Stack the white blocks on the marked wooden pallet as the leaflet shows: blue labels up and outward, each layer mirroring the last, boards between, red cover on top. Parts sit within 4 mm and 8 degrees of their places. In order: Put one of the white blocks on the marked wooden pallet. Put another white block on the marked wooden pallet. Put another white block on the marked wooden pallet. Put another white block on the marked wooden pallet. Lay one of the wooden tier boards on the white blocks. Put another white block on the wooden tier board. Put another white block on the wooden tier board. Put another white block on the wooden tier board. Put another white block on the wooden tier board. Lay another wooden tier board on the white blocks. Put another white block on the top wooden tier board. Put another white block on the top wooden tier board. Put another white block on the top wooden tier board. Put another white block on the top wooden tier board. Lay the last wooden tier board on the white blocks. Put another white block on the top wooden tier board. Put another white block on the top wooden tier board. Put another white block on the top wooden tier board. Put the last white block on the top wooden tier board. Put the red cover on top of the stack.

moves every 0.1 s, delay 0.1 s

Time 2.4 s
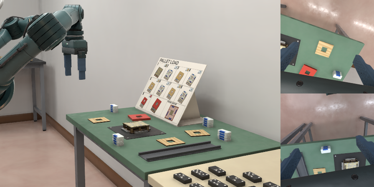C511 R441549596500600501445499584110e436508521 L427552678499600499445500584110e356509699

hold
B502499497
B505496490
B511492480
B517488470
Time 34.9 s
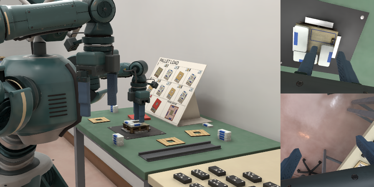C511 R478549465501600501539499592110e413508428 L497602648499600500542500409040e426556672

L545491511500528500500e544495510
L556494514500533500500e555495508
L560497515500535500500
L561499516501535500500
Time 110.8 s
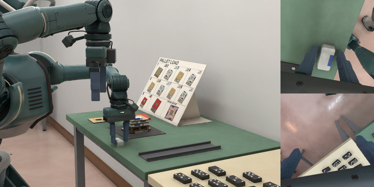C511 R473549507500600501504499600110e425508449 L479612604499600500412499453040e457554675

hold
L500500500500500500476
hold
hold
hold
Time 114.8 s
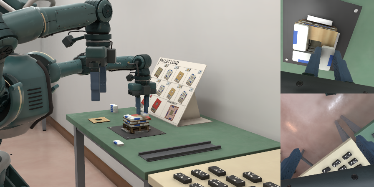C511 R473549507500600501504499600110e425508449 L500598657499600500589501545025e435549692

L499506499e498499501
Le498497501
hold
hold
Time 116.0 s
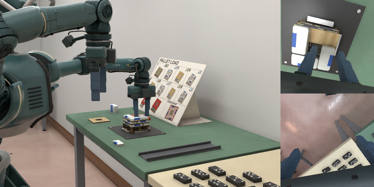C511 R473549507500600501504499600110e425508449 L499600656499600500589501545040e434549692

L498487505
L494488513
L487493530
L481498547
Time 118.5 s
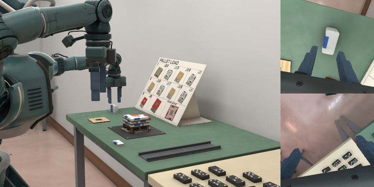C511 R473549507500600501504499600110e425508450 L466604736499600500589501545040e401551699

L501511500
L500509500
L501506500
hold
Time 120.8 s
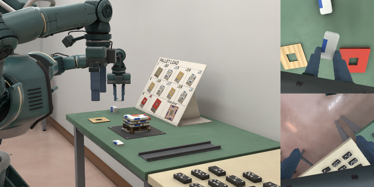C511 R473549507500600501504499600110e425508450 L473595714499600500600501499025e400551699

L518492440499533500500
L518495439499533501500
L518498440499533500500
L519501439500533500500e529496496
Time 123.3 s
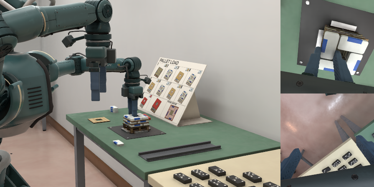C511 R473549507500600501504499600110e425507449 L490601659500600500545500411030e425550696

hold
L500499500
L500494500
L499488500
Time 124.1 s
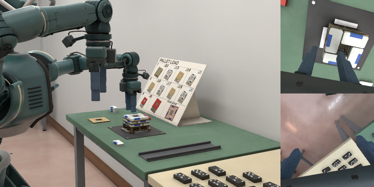C511 R473549507500600501504499600110e425507449 L487595662500600500545500411040e423549696

L459503535
L456510537e444506505
Re500502500 L456517537e444508501
L458522536e446508496
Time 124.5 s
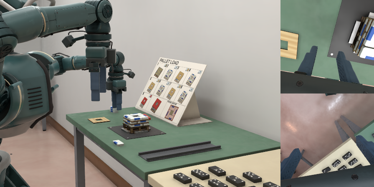C511 R473549507500600501504499600110e425508449 L467598678500600500545500411040e396552699

L463525532
L466526529500500501500
L477519519
L488511511
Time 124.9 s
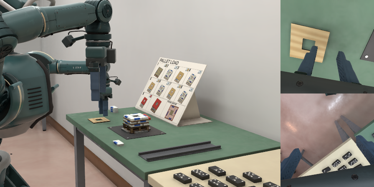C511 R473549507500600501504499600110e425508449 L454607689499600499545500411040e382553697

L495505504
hold
hold
hold
L500505500
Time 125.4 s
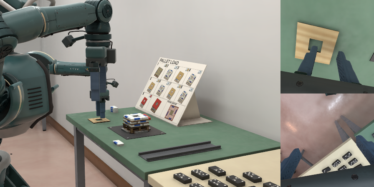C511 R473549507500600501504499600110e425508449 L452609690499600500545500411040e378552696

L500509499
L500511499
L500510499
L499509500
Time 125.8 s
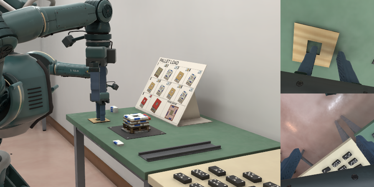C511 R473549507500600501504499600110e425508449 L452613690499600500545500411040e378552696

L500506500
L500503500
hold
hold
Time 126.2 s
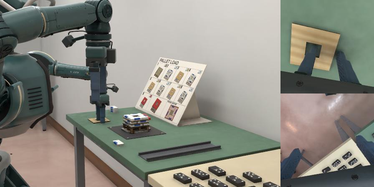C511 R473549507500600501504499600110e425508449 L452615690499600500545500411040e378552696

L500500500500500500477
hold
hold
hold
L500499500
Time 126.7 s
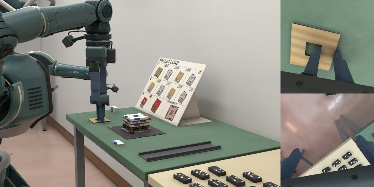C511 R473549507500600501504499600110e425508449 L452615690499600500545500411026e378552696

L500494500
L500488499
L503484497
L508482493e508504502
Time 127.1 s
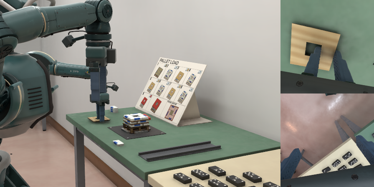C511 R473549507500600501504499600110e425508449 L452613690499600500545500411026e378552696

L518479482
L528477472
L535477465
L538478462
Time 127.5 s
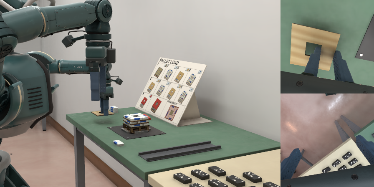C511 R473549507500600501504499600110e425508449 L459604683499600500545500411026e386552698

L539481460
L540484459
L541489460
L541493459
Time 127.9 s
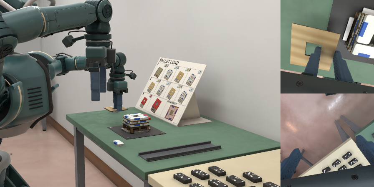C511 R473549507500600501504499600110e425508449 L478595665499600500545501411026e415550698

L540498460
L536501464499499499500e544493483
L526502474
L514501486
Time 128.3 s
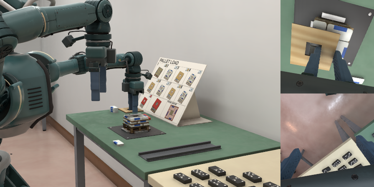C511 R473549507500600501504499600110e425508449 L492595651499600500545500411026e432548693

L506501495
hold
L500500500
hold
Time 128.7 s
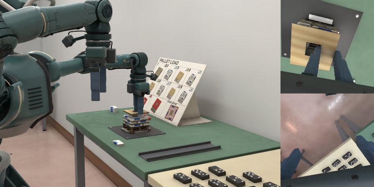C511 R473549507500600501504499600110e425508449 L496595647500600499546500411026e436547691

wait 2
L500505500
L500509500
L499509500
L500507500
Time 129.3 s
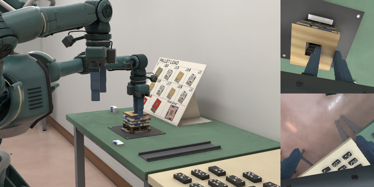C511 R473549507500600501504499600110e425508449 L496597647499600499546500411026e436548691

L500505500
L500503500
hold
hold
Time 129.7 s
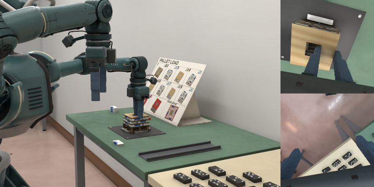C511 R473549507500600501504499600110e425508449 L496599647499600499546500411026e436548691

L500500500500500500514
hold
hold
hold
L500499500
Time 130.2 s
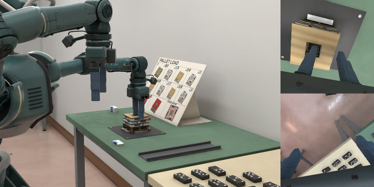C511 R473549507500600501504499600110e425508449 L496599647499600499546500411040e436548691

L500494500
L500489500500501500500
L498486496500506500500
L494487490500513500500
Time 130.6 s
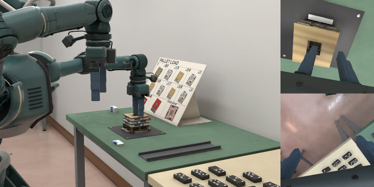C511 R473549507500600501504499600110e425508449 L496596647499600499544500410040e436548691

L487492477500526500500
L481497465500538500500
L476505458501545500500
L475511456500547500500
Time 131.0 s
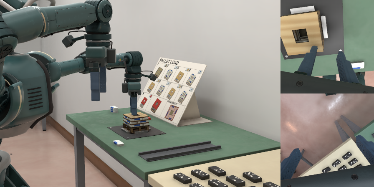C511 R473549507500600501504499600110e425508449 L490593636500600500504500400040e438547690

L475518457500548500500e518502488
L477523459500547500500e520503486
L479526463500546500500
L481527467499543501500
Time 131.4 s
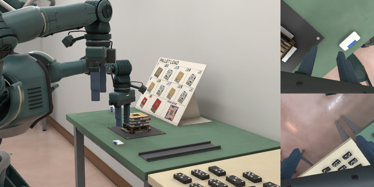C511 R473549507500600501504499600110e425508449 L480601618500600501439500421040e445548686

L487519478499532500500
L493512488499519500500
L498505495500509500500
L499502498
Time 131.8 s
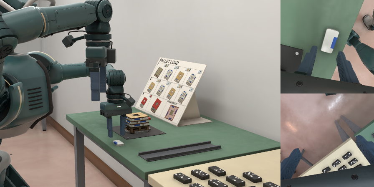C511 R473549507500600501504499600110e425508449 L476609610499600500413499451040e451552681

hold
hold
hold
L501507500500501500500
L501514501500502500500
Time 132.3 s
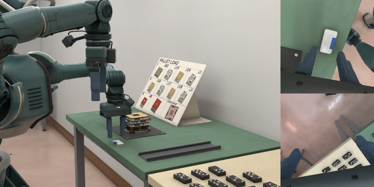C511 R473549507500600501504499600110e425508449 L475609610499600500412499453040e451552681

L501515501
L501511501
hold
L500502500
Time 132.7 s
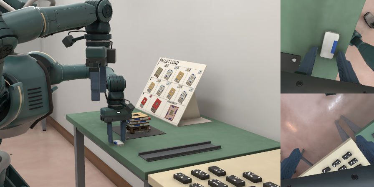C511 R473549507500600501504499600110e425508449 L476614610499600500411499454040e451554681

hold
hold
L500500500500501500476
hold
hold
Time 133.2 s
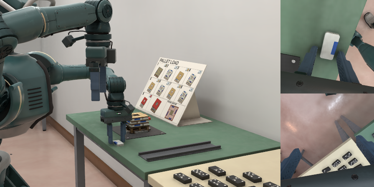C511 R473549507500600501504499600110e425508449 L476614610499600500411499455033e451554681

hold
hold
hold
L500496500
L500491500
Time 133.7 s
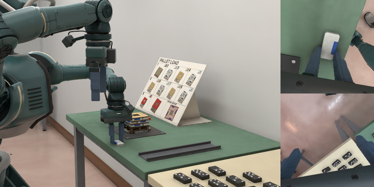C511 R473549507500600501504499600110e425508449 L476614610499600500411499455025e451554681

L501485501500496500500
L502482504500491500500
L507479512500481500500
L513475523500467500500e485487512
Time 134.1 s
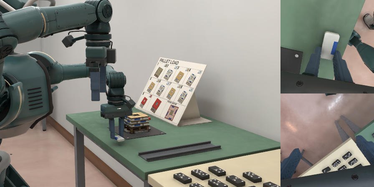C511 R473549507500600501504499600110e425508449 L476609611499600500414500450025e451552681

L519471532500457500500
L521471537500453500500
L523475541500452501500
L525480543500452500500
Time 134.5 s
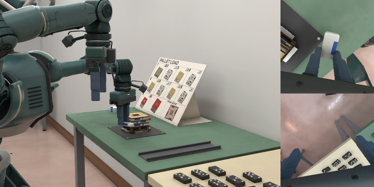C511 R473549507500600501504499600110e425507449 L484596625499600500462499408025e442547688

L525486543500453500500
L525492542501453500500
L520497535501461500500
L513501522501474500500
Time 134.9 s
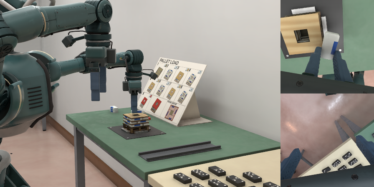C511 R473549507500600501504499600110e425507449 L493591641499600499521500402025e438547690

L506501511500486500500
L502501503500495500500
hold
hold
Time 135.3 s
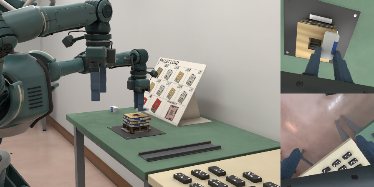C511 R473549507500600501504499600110e425507449 L497592647499600499545500411025e437547691

L500500500500500500500
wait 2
L499506501
L498511501
L498512501
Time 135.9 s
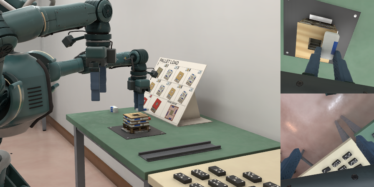C511 R473549507500600501504499600110e425507449 L496592647499600500545500411025e437548691

L499510500e497498501
L500508500e498498501
L500505500
hold
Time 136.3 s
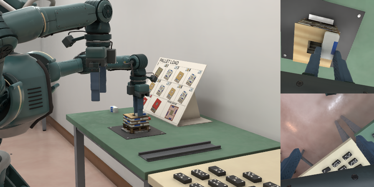C511 R473549507500600501504499600110e425508449 L496597647499600500545500411025e436548691

hold
hold
L500500500500500500515
hold
hold
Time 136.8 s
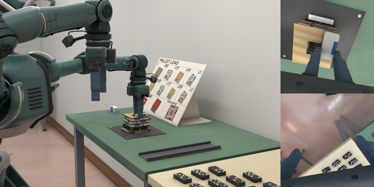C511 R473549507500600501504499600110e425508449 L496598647499600500545500411026e436548691

hold
L500497500
L500491500
L499487503500498500500
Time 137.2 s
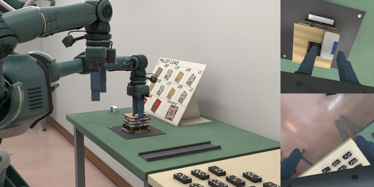C511 R473549507500600501504499600110e425508449 L496597647499600500545500411040e436548691

L497486509500495500500
L493488523500488500500
L487492540500480500500
L481496555500474500500
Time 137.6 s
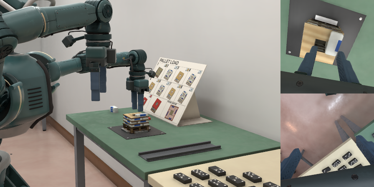C511 R473549507500600501504499600110e425508449 L494591654499600499556500417040e429547694

L479498562500472500500
L478500565501471500500
L479503564501471500500
L479505564500471500500
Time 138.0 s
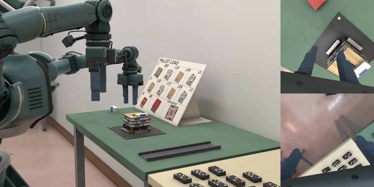C511 R473549507500600501504499600110e425508449 L486591676500600499581500441040e416549698

L479507564500472500500
L479509564500472501500
L479511563501472501500
L479513562501471500500
